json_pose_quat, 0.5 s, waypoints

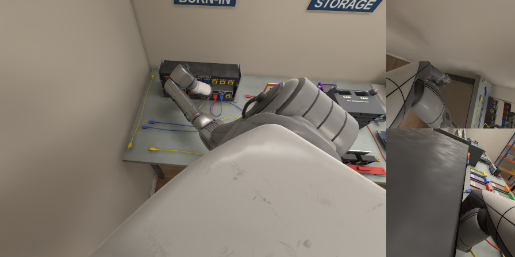R 489 -558 57, 13 -21 -97, -84 -54 1, 1, tips 16 38 134, 17 63 135, 7 48 67, -11 47 60. L 206 228 51, 33 -93 16, -67 -11 74, 104, tips 9 10 133, 25 -112 135, 6 -113 135, -11 -113 131. Base. Head -47 59. Camera 98 -47 751, 36 -38 -85, -73 -69 0
{"right": {"position": [0.489, -0.558, 0.057], "rotation": [0.063, 0.871, -0.475, 0.107], "gripper": 0.001, "thumb": [0.016, 0.038, 0.134], "index": [0.017, 0.063, 0.135], "middle": [0.007, 0.048, 0.067], "ring": [-0.011, 0.047, 0.060]}, "left": {"position": [0.206, 0.228, 0.051], "rotation": [0.655, 0.638, -0.126, 0.386], "gripper": 0.104, "thumb": [0.009, 0.010, 0.133], "index": [0.025, -0.112, 0.135], "middle": [0.006, -0.113, 0.135], "ring": [-0.011, -0.113, 0.131]}, "base": [0.000, 0.000, 0.000], "head": [-0.814, 1.022]}

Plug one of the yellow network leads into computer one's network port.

{"right": {"position": [0.495, -0.567, 0.056], "gripper": 0.000, "thumb": [0.020, 0.074, 0.116], "index": [0.024, 0.028, 0.116], "ring": [-0.011, 0.047, 0.059]}}
